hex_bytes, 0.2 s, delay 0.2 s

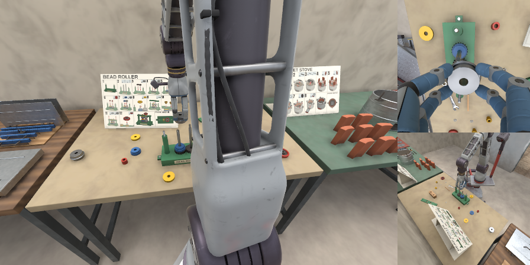R -72 312 534, 0 100 1, -15 -1 99, 31, tips 19 -22 146, 18 25 147, -18 25 147, -18 -25 147. Head -56 37. Camera 530, 0 60 80, 100 0 0

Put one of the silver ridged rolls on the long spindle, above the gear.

7187D382E8057FB807DF4800800800800800800800800800800800800800800
